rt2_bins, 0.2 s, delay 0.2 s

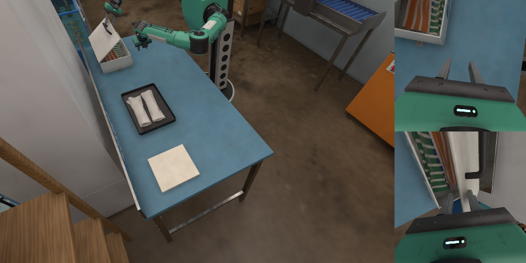R 686 -282 199, 57 0 -82, 82 0 57, 36. L 571 91 166, 0 -53 -85, -100 1 0, 44. Base. Camera 865 1416 967, -28 -53 -80, -88 48 -1

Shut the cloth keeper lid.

0 120 128 114 128 128 128 164 128 128 128 128 128 128 153 128 128 128
